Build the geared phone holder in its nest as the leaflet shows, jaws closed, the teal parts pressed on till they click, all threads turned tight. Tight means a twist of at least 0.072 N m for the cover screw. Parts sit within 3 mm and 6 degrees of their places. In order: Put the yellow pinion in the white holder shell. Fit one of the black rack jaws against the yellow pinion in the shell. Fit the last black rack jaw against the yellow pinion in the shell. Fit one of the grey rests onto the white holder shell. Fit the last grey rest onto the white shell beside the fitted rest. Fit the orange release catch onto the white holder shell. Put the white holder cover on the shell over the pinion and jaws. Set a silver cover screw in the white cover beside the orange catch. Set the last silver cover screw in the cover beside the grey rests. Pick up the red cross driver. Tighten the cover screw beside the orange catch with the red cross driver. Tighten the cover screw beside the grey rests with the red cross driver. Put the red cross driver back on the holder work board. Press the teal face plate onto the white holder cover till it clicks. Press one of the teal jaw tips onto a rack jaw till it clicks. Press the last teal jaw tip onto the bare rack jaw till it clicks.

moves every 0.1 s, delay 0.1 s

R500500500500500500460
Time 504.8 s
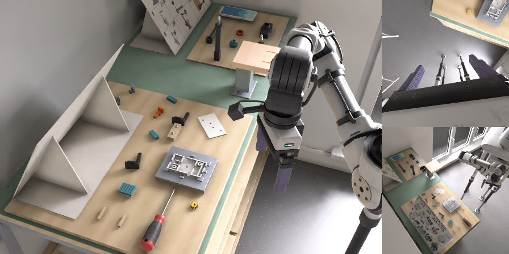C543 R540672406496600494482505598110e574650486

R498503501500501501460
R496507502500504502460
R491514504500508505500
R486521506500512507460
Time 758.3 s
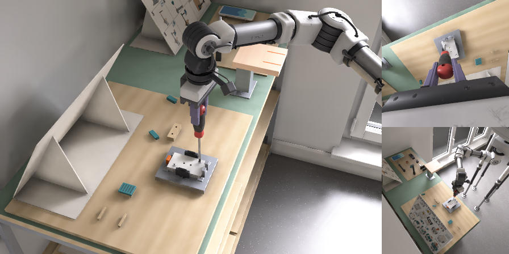C543 R506692465500600500445500416031e587649500

R501502503499559500500
R502502502499561500500
R502503501499561500500
R502503501500561500500
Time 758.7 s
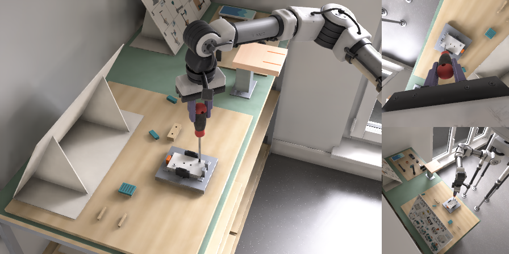C543 R507692466500600500401500483031e589646500

R502502500500561500500
R502502500500561500500
R502502500500561501500
R502503499500561501500
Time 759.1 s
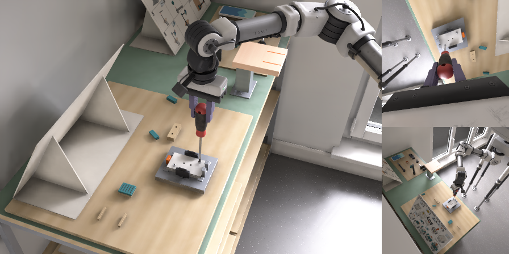C543 R508692466501600499415501553031e590643500

R502503498500561500500
R501502498500560500500
R500502498500560500500
R500503498500561500500e500495498
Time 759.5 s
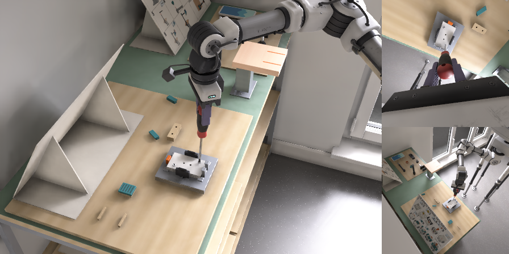C543 R508692465500600499492501600031e592636499

R499503498500561500500e499499499
R499502498500561500500e498499499
R498503498500561500500e497502499
R498503499500561499500
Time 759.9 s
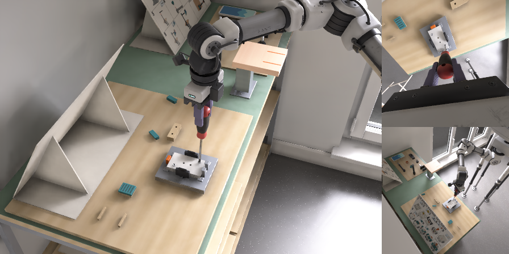C543 R508692463500600499569501573031e591636498

R497503499500561499500e497497497
R497503500500561499500e496502499
R497503500500560499500
R498502501500556499500e498496497
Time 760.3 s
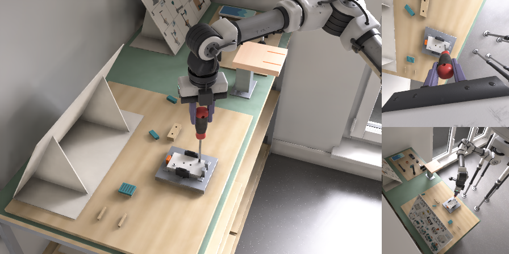C543 R507692463500600500600500499031e590636497

R499499501500535499500
R500496500501508499500
R502496500501475499500
R503497500501452500500
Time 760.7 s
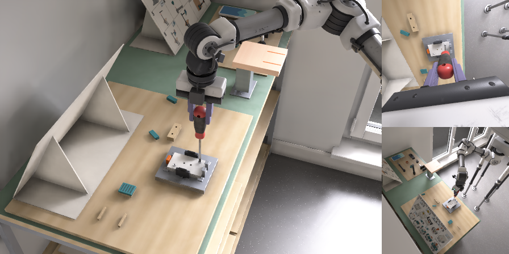C543 R507691463500600500596500474031e590634497

R503499501501440500500
R503500502501438500500
R502500502500437500500
R502500502500437500500
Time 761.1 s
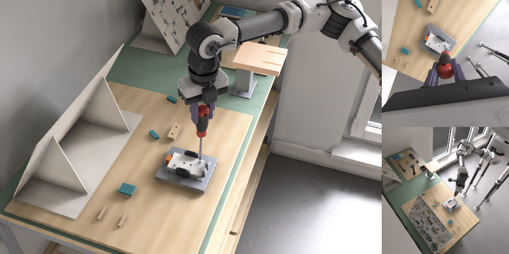C543 R508691464500600500579500561031e590640499

R501500503500437501500e503507504
R501500503501437501500
R501499503501438500500
R500500503501438500500
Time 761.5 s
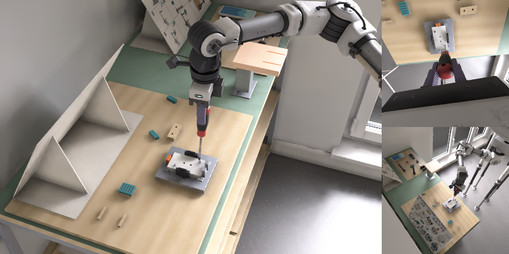C543 R508691465500600500504500600031e590643500

R499500503500437500500
R498500503500437500500
R498500502501437500500
R497500501501437500500
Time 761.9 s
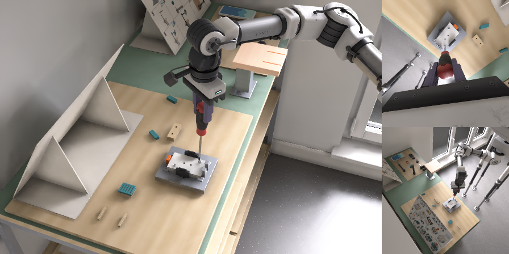C543 R508691466500600500434500575031e590646501

R497500501501437500500
R497500501500437500500e499499499
R497500500500437500500
R497499499501438501500
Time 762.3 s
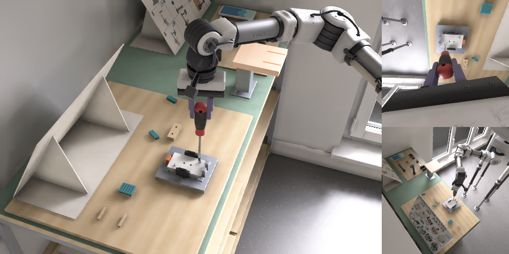C543 R506691466500600500401500487031e588648500

R497500498501438500500
R498500498501437500500
R498500497501437500500e500492498
R499500497500441500500
